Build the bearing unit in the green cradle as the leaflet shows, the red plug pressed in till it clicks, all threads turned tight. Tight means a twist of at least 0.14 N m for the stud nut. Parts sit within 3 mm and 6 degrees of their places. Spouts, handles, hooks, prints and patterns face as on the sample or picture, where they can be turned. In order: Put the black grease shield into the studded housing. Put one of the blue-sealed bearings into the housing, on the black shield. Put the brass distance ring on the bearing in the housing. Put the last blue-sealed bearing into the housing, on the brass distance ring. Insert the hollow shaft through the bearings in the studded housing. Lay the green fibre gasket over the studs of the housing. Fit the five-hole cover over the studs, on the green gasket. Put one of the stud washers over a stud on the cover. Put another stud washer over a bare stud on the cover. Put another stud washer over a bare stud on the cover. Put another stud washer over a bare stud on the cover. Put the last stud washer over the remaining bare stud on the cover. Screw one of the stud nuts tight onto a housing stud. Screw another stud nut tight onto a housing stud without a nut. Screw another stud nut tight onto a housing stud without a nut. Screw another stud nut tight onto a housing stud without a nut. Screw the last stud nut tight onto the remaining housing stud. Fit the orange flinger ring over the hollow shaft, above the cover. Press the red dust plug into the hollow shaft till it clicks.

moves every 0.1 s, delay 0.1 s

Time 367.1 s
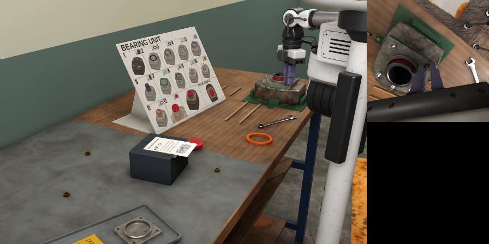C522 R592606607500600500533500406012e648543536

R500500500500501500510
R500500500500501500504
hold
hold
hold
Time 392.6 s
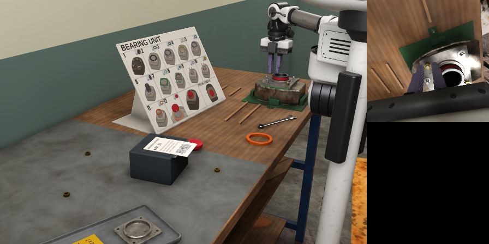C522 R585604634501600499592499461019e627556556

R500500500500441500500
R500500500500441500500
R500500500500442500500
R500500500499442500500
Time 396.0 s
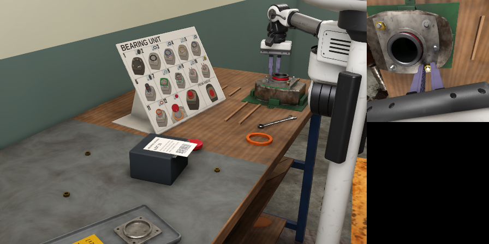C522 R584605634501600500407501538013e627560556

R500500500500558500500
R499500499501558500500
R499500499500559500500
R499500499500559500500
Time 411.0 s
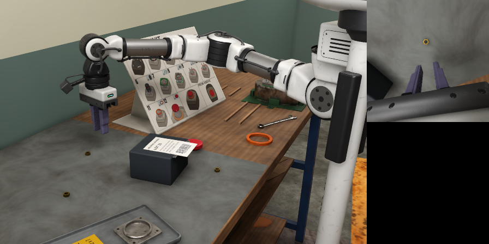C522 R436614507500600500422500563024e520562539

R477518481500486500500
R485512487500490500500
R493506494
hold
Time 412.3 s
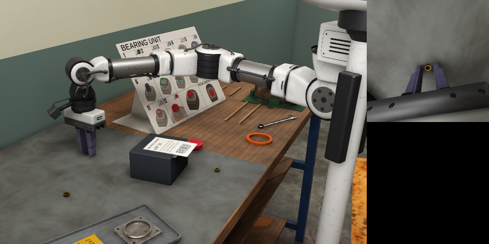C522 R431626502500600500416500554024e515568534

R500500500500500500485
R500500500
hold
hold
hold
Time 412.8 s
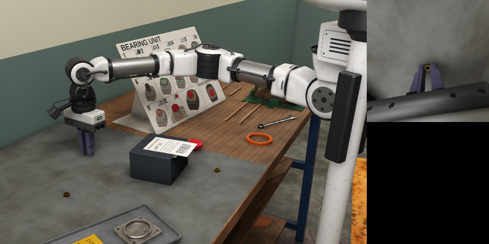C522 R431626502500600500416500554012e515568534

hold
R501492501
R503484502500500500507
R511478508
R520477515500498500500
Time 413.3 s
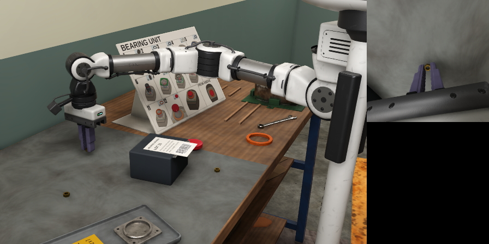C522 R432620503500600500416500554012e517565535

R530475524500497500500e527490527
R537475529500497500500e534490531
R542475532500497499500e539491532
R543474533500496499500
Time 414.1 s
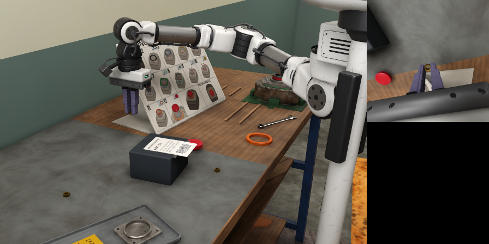C522 R461602526500600501411500546012e543558555

R550489530500496500500e554485517
R551492529500496499500e557485514
R552495528500497499500e556491511
R552498527499497499500
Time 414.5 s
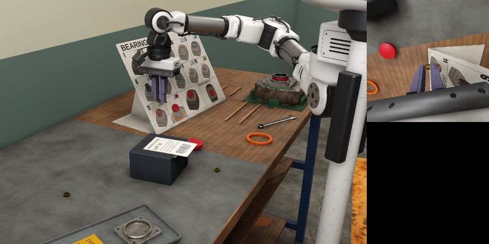C522 R482598538500600501409499541012e564553563

R552500528499496500500
R551500529500496500500
R550500531500496499500e556492496
R549501533500496499500e554490492
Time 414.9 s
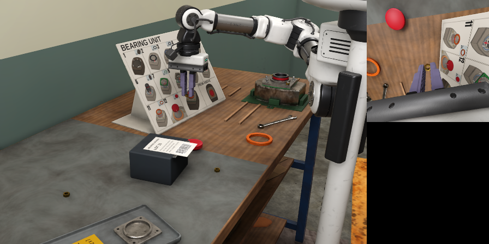C522 R502597549499600500407499537012e587555566

R547500536500497499500
R545500537500497500500
R544500539500496500500
R543501540500496500500e540493485
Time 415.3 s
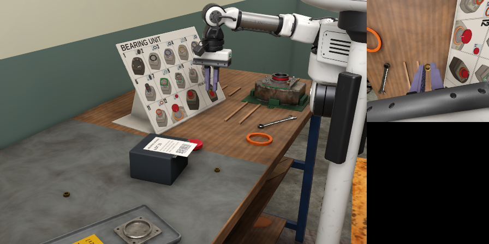C522 R521598564500600500405500532012e608554563

R542500541500496499500e536489484
R542499542500497499500
R542500541500497500500
R542501542500497500500
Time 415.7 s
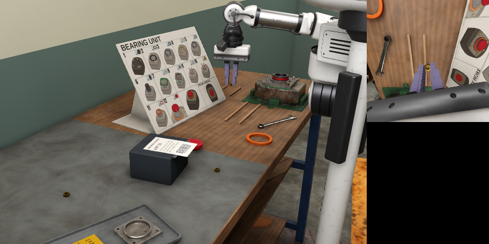C522 R538598580500600499404500527012e623553557

R542500542501496500500
R542500541501496500500
R542500541501496500500
R542500541500496500500
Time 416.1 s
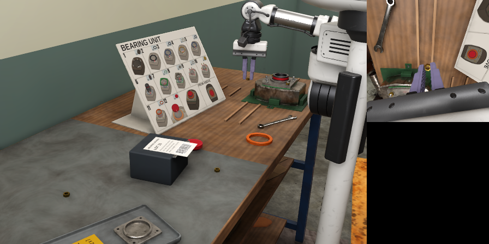C522 R555598597500600500402500522012e631556553

R541500541500496499500e507490493
R538500539500497499500e504487494
R530499530501498500500e501490497
R520500520
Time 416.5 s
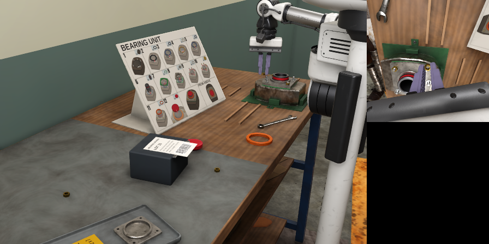C522 R571598613500600499401500517012e634554551

R510500510501499500500
hold
hold
hold
R499501500
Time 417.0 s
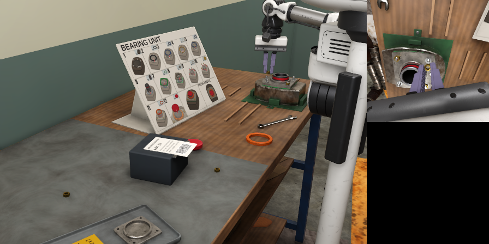C522 R575598616500600500401500516012e635553550

R498503500500500499500
R498505500
R499506500
R500506500
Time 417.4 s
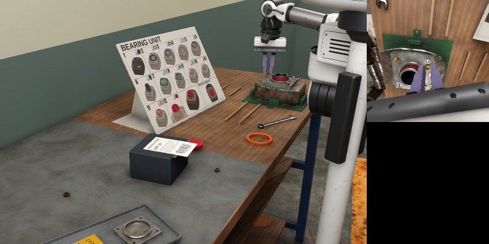C522 R574599616501600500401501516012e634554551

R500506500
R500507500
R500507500
R500506500
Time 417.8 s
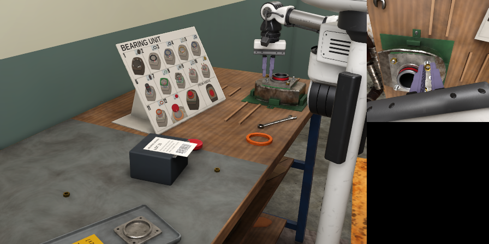C522 R575602616501600500401501516012e635555551

R500505500
R500505500
R500504500
R500504500
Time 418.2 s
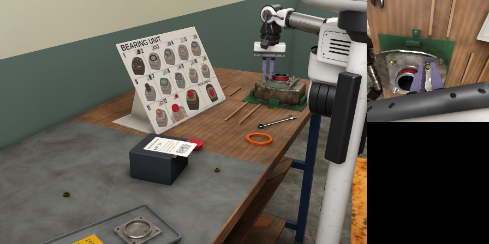C522 R574604616501600500401501516012e635556551

R500504500
R500504500
R500504500
R500505500
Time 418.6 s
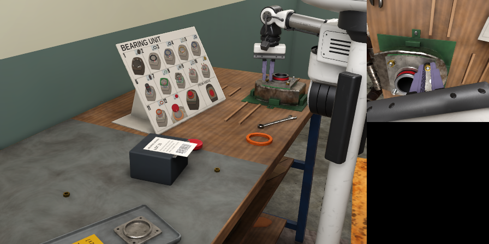C522 R575605616501600500401501516012e635557551

R500500500
hold
hold
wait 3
R500501500500522500500
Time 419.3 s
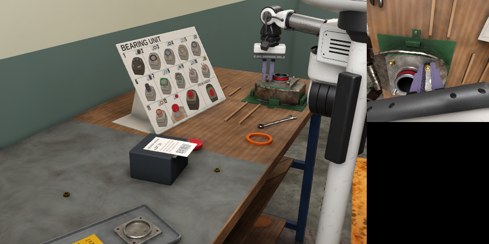C522 R575605616501600500401501516012e635556551

R500501500500544500500
R500501500500557500500
R499501500500557500500
R499501500500558500500
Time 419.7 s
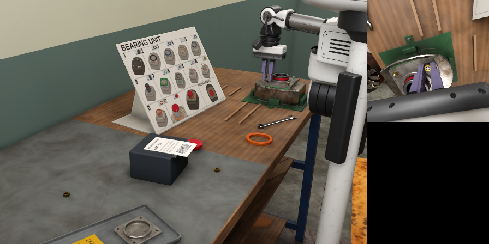C522 R575605616501600500420501560012e635555551

R499501500500558500500
R500501500500558500500
R499501500500557500500
R499501501500557500500
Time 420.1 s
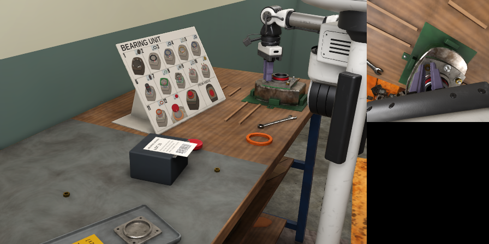C522 R575605616501600499487501599012e635552550

R499501501501558499500
R499501501501558499500
R499501501501558500500
R500501500500558500500
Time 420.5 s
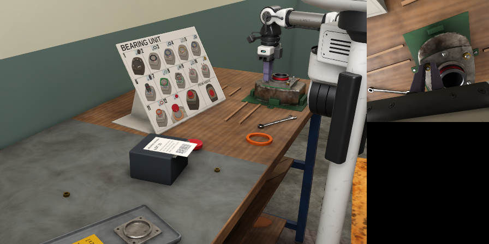C522 R575605616501600500562499579013e634548549

R500501500500557500500
R500501500500557500500
R500501500500558500500
R500501500500558500500e500499500
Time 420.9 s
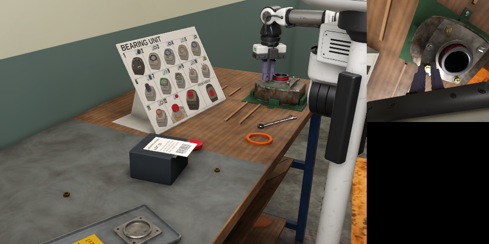C522 R575605616501600499599499511012e633544548

R500501500500558499500e501506502
R500502500500558500500
R499502500500558500500e499497499
R499502500500557500500e500502501
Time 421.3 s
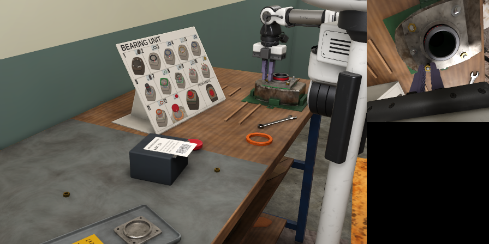C522 R575605616501600500570499429012e633543548

R499502500500557500500
R499502500500558500500e499497499
R499502500500554500510
R499501501500535500503
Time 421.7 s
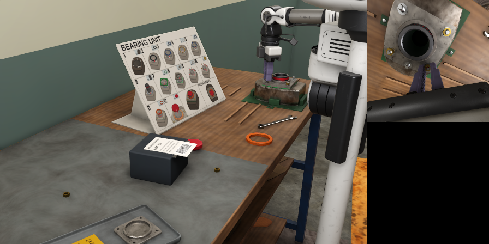C522 R575605616501600500498500400012e632541548

R499501501500515500500
hold
hold
hold
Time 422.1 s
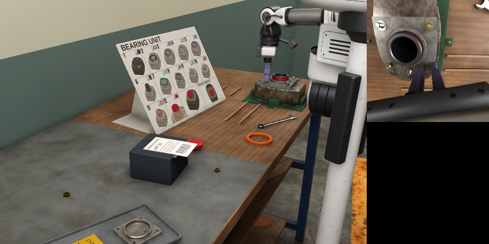C522 R574605617501600500477500403015e632541548

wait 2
R500498499500500500504
R500496499500496500500
R500496499500479500500
R500498500500459500500
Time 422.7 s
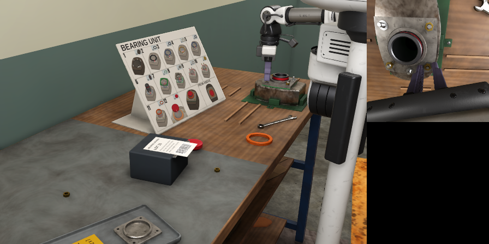C522 R574604616501600500481500402019e632540547

R500500500500448500500
R500500500500445500500
R500500500500445500500
R500500500499445500500
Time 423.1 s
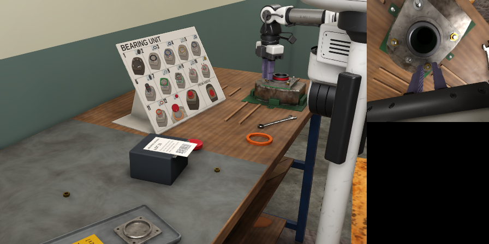C522 R574604616501600500549499413019e633544548

R500500500500445500500
R500500500500445500500
R500500500500445500500
R500500500500445500500
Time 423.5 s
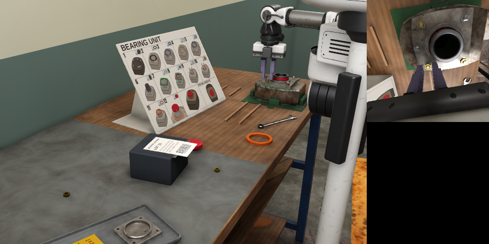C522 R575604616501600500596499471019e634548549

R500501500499445500500
R500500500500445500500
R499500500500445501500
R500500500500445500500
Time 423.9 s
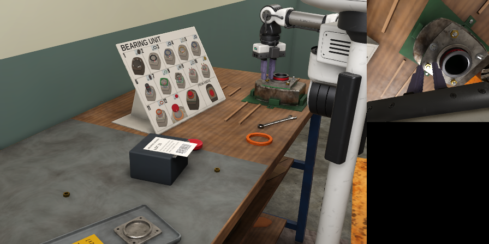C522 R574604616501600500589499545019e635551550

R501500500499445500500
R500500500499445500500
R500500500500445500500
R500500500500445500500
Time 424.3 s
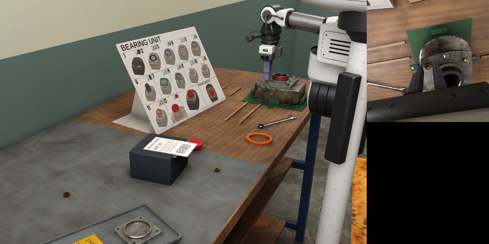C522 R574604616501600499534500594019e635554550

R500500500500445500500
R500500500499445500500
R500500500500445500500
R500501500500448500500
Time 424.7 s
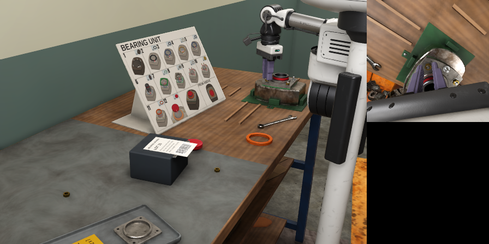C522 R574604616501600500451501587019e635557551

R500503500500466500500
R500504500499486500500
R500504500
hold
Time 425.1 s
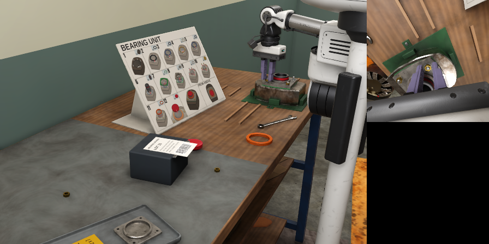C522 R574605616501600499427501568019e635558551

hold
R500499500500500500491
hold
hold
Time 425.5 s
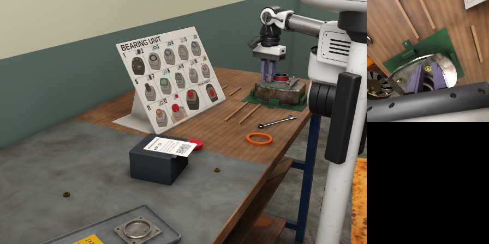C522 R575605616501600499427501568019e635559551

hold
hold
hold
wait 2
R500501500500521500500
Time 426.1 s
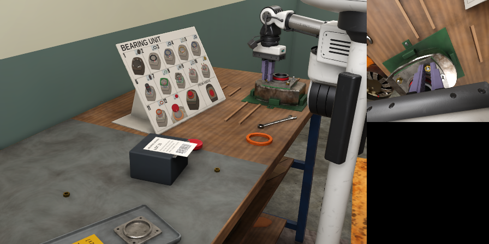C522 R574605616501600499427501568013e635559551

R500501500501542500500
R500501500501554500500
R500501500500555500500
R500501500500556500500
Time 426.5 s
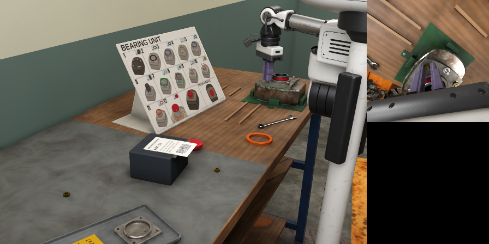C522 R574605616501600500483500599013e635557551

R500501500500555500500
R500501500500555500500e500496499
R500501500500555500500
R500501500500555499500
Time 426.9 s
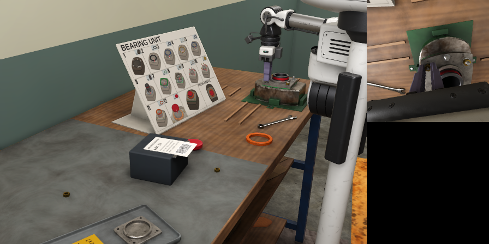C522 R574605616501600500548500588013e635555551

R500501499500555499500
R500501499500555500500
R500501499500555500500e500496499
R500501499500555500500
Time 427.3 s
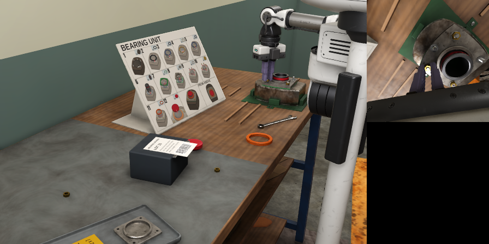C522 R575605616501600500595499531013e635552550

R500501499500555500500
R500501499500555500500
R499501499500556500500
R499501499500555499500
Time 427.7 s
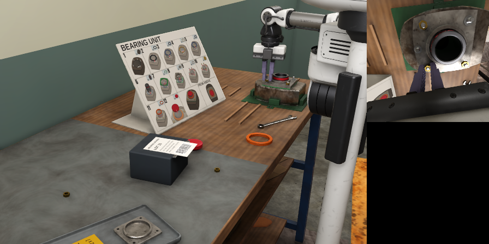C522 R575605616500600500590500456012e635549549

R499501499499555500500
R499501499499555500500
R499501499500555500500
R499501499500555500500e497492499
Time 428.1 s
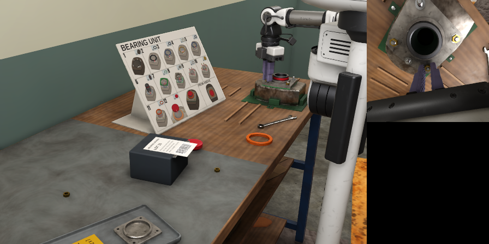C522 R575605616501600500535499406013e634545548

R499500500500552500503
R499500500500534500500
R499500500500514500500
hold
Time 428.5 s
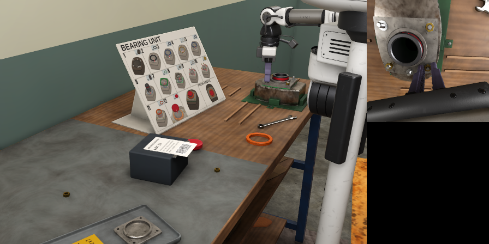C522 R575605616501600500477500403016e633542548

hold
R500500500
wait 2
R500497500500500500503
R500495500500497500500
R500495500500479500500
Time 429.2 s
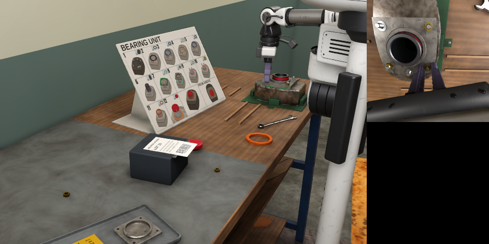C522 R574605616501600500477500403016e633541548

R500498500500459500500
R501500500499447500500
R500500500500445500500
R500501500500445500500
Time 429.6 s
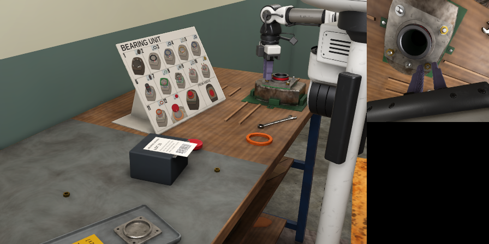C522 R575604616501600500523499403019e633544548

R500500500500445500500
R500500500499445500500
R500500500500445500500
R500500500500445500500
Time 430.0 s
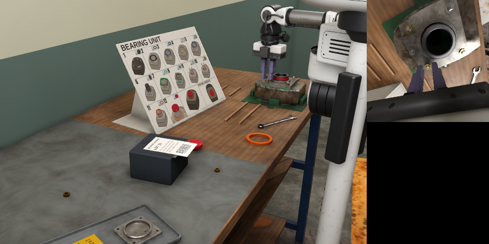C522 R575604616501600499584499445019e634548549

R500501500500445500500
R500500500500445500500
R500500500500445500500
R500500500499445500500
